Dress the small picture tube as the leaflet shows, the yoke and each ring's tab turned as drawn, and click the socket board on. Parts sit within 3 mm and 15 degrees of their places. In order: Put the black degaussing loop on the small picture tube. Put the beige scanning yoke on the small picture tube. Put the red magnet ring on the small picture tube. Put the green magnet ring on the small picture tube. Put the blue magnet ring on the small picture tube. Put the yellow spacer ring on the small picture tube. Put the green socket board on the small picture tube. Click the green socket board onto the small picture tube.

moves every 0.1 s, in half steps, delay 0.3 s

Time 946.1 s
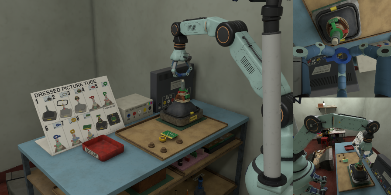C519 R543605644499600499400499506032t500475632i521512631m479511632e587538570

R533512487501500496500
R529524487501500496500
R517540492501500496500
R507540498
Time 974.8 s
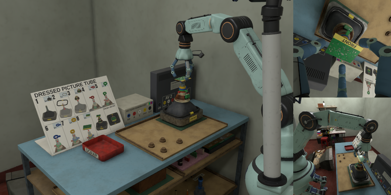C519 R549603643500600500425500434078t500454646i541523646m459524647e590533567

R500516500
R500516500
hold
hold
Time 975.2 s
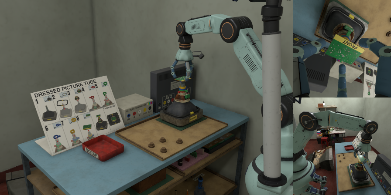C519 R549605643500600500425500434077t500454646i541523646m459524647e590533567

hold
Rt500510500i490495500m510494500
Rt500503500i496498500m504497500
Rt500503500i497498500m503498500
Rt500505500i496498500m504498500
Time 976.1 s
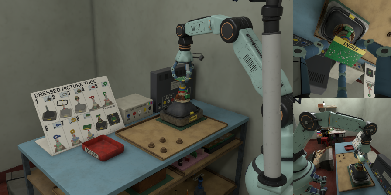C519 R550606643500600500425500434065t500460647i536520647m465520647e590533567

Rt500510497i485492496m515492495
hold
Rm514493496
hold
Rm514494496
R500496500
hold
R500496500
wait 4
R500498500t500504499i492497498m507498498
R500500500t500499500i499500500m501500500
Rt500498500i502501500m498501500
R501496498t500496500i503502500m497502500
R501476498t500490500i507505500m492505500
R504454495504500501500m493505500
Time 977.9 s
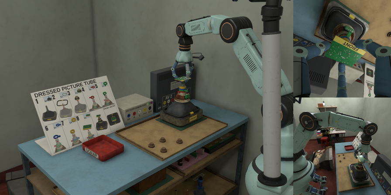C519 R550606643500600500425500434060t500463646i535519646m466518646e590533568

R512448479513500506500i504503500m495504500
R525452457523500513500t500498501i501501500
R537468436536500521500m500501500
R545486423543500525500
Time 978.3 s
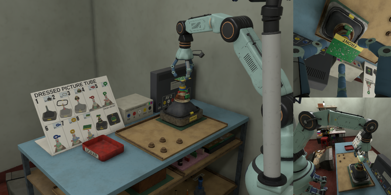C519 R550601643500600501425500434076t500454646i541523646m460522646e591532566

R549494416546500528500
R553498411550500529500
R550498419543500525500
R542498435527500514500
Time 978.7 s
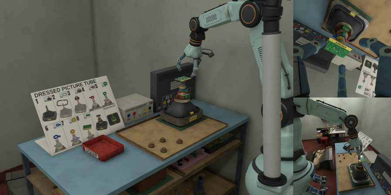C519 R556594631486595526424507435079t500452647i542524646m458524646e604513541

R524500461511500505500
R508502486
hold
hold
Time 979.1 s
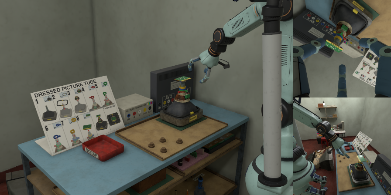C519 R566593615471579553423513438079t500452647i542524646m458524646e619506512

hold
hold
hold
hold
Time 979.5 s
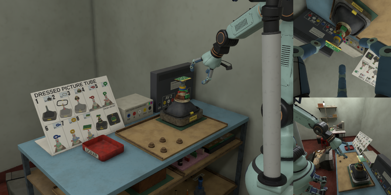C519 R567593613470579554423513438079t500452647i542524646m458524646e621505509

hold
hold
hold
hold
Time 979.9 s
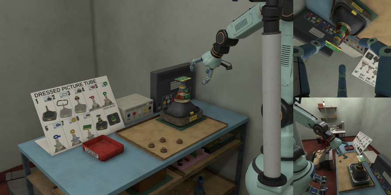C519 R567593613470579554423513438079t500452647i542524646m458524646e621505510

hold
hold
hold
hold
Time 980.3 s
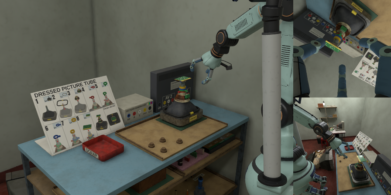C519 R567593613470579554423513438079t500452647i542524646m458524646e621505510

done
